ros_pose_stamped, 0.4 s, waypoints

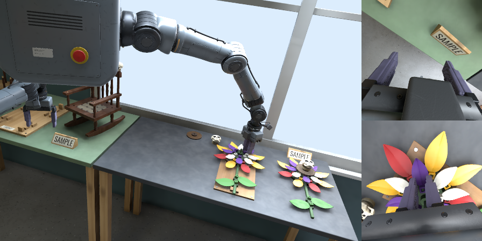R 160 -797 52, 0 0 -100, -94 -33 0, 19. L 250 170 123, 0 0 -100, 0 -100 0, 94. Base. Camera -874 -181 739, 87 -21 -45, -17 -98 13
right_pose: {position: {x: 0.1597, y: -0.7968, z: 0.0517}, orientation: {x: 0.815, y: -0.579, z: 0.000, w: 0.000}}
right_gripper: {position: 0.0189}
left_pose: {position: {x: 0.2499, y: 0.1698, z: 0.1231}, orientation: {x: 1.000, y: 0.000, z: 0.000, w: 0.000}}
left_gripper: {position: 0.0940}
base: {forward: 0.0000, left: 0.0000, turn_left: 0.000}

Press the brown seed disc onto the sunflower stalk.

right_pose: {position: {x: 0.1749, y: -0.7813, z: 0.0724}, orientation: {x: 0.824, y: -0.567, z: 0.000, w: 0.001}}
left_pose: {position: {x: 0.2499, y: 0.1695, z: 0.1231}, orientation: {x: 1.000, y: 0.000, z: 0.000, w: 0.000}}
base: {forward: -0.0002, left: 0.0001, turn_left: 0.000}
